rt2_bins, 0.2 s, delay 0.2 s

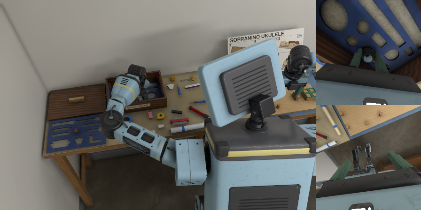R 322 -174 272, 0 0 -100, 0 -100 0, 110. L 521 450 36, 0 0 -100, 60 -80 0, 36. Base. Camera -424 351 1183, 62 0 -79, -3 -100 -3

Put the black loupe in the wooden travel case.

0 128 128 128 128 128 128 0 128 130 127 128 128 128 183 128 128 128
